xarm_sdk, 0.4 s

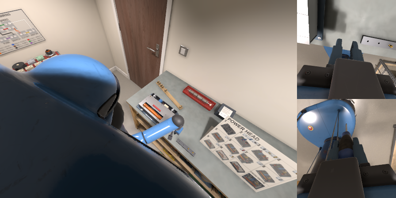R 140 -219 797, 0 0 -100, -9 -100 0, 30. L 401 90 910, 10 -3 -99, 3 -100 4, 22. Base. Head 44 56. Camera 82 50 1728, 40 39 -83, 70 -72 0
right.set_servo_cartesian([139.9, -219.3, 797.1, -180.0, -0.1, -5.0])
right.set_gripper_position(269)
left.set_servo_cartesian([400.6, 90.1, 910.5, 177.9, -5.6, 1.9])
left.set_gripper_position(198)
base.move(0.0, 0.0, 0.0)
head.move(44.1, 55.9)

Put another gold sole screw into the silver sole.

right.set_servo_cartesian([139.6, -219.4, 797.2, -179.9, -0.1, -5.0])
right.set_gripper_position(1)
left.set_servo_cartesian([403.4, -8.7, 893.3, 178.6, -1.8, 0.1])
base.move(-0.1, 0.0, 0.0)
